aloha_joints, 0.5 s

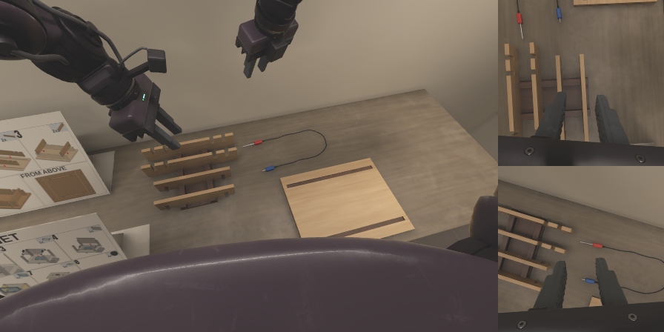R joints 122 29 -104 95 -72 15 -51, 562 -65 381, 31 18 -93, 50 -87 0, 32. L joints 128 56 -111 123 -66 31 -106, 407 126 341, 0 -36 -93, -100 0 0, 32. Torso joints 893. Base. Head -6 60. Camera 124 -7 686, 49 -5 -87, -10 -100 0
[2.237, 0.971, -1.938, 2.154, -1.146, 0.542, -1.843, 0.29, 2.121, 0.505, -1.808, 1.659, -1.260, 0.256, -0.884, 0.29, 0.893, 0.000, 0.000, 0.000, -0.100, 1.050]

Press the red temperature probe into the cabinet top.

[2.238, 0.974, -1.938, 2.156, -1.147, 0.541, -1.844, 0.29, 2.122, 0.504, -1.808, 1.660, -1.261, 0.255, -0.883, 0.29, 0.893, 0.036, -0.121, -0.064, -0.099, 1.050]
